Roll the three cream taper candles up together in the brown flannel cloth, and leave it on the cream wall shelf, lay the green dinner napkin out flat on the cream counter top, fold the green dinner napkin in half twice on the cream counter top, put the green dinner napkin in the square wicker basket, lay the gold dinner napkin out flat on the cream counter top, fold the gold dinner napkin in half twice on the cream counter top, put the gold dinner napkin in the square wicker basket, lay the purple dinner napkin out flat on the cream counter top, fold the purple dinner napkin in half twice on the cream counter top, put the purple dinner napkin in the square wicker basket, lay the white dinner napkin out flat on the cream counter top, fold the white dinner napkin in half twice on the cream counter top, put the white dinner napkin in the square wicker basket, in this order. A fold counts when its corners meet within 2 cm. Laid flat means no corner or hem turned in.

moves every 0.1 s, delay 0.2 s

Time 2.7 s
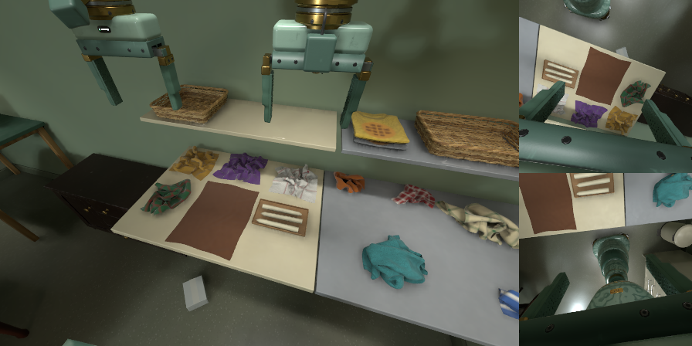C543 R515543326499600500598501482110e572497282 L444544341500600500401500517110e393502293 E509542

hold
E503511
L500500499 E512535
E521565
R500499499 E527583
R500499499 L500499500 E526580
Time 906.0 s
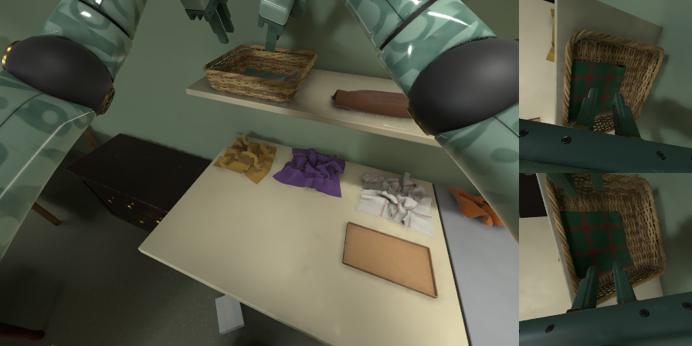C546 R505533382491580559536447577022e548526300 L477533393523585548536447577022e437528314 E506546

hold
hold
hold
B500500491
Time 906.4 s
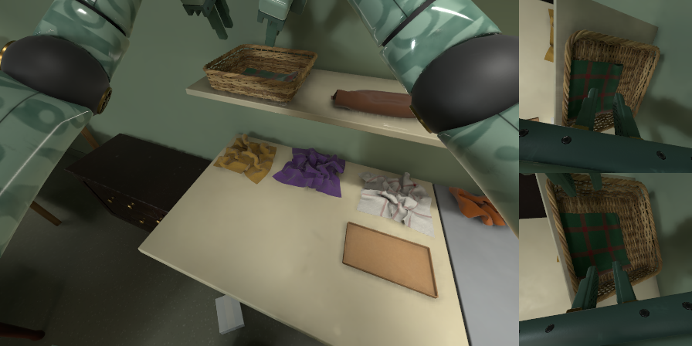C546 R505531382491579561536446576022e548525299 L477532392523584549536446576022e436528314 E506546

B500500474
B500500457
B500500444
B500500438
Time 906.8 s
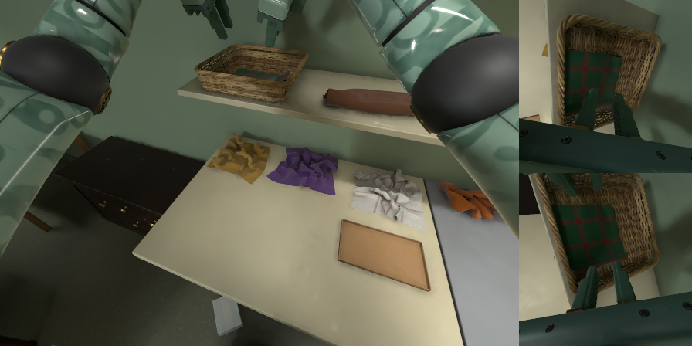C546 R505531382491579561536446576022e547525300 L477532392523584549536446576022e435528313 E506546

B500500438
B500500444
B500500456
B500500473
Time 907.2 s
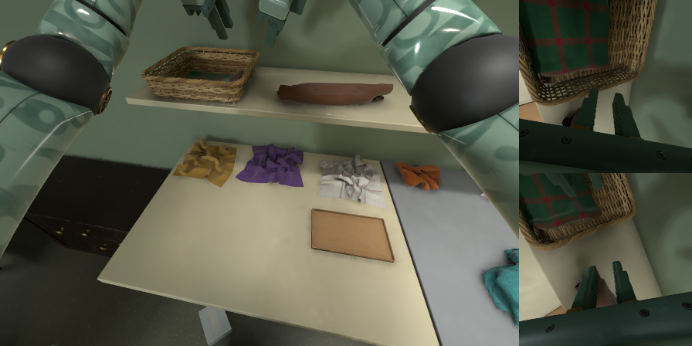C546 R505531382491579561536446576022e546525301 L477532392523584549536446576022e434528313 E506546

hold
hold
hold
hold
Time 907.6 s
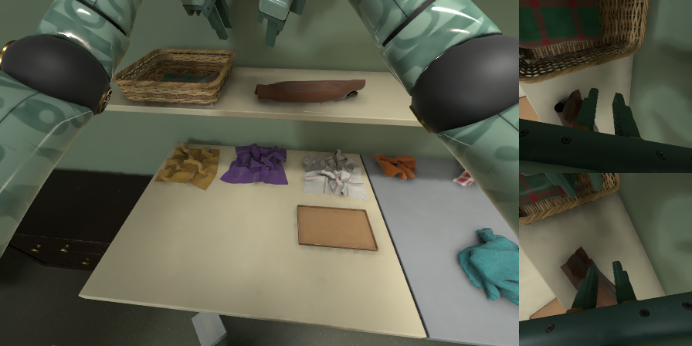C546 R505531382491579561536446576022e548525300 L477532392523584549536446576022e436528314 E506546

hold
R501500494499499498500 L497500494499496499503
R501502487498498497503 L492502487498492498506
R503504478496497496500 L486504478497489498500
